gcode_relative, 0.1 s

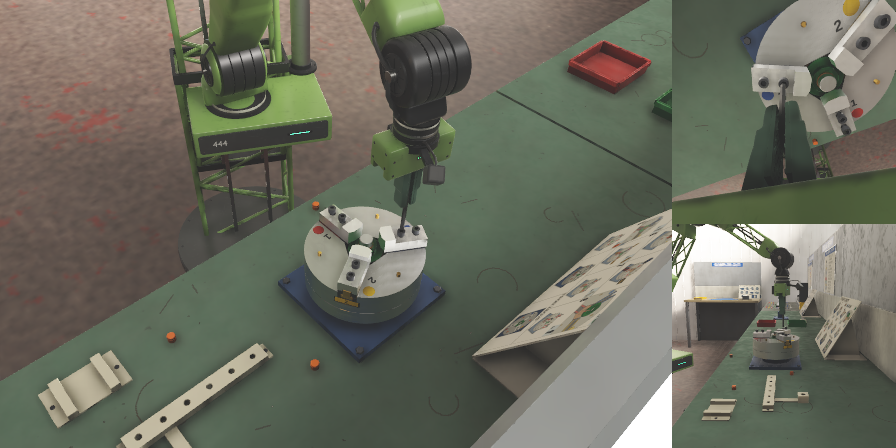R 780 182 199, 0 0 -100, 26 -97 0, 5. Base. Camera 1393 -103 838, -67 19 -72, 25 97 2

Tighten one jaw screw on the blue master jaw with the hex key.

G91 G1 X0.1 Y-0.6 Z-0.2 A0.0 B0.0 C8.6 S0.0
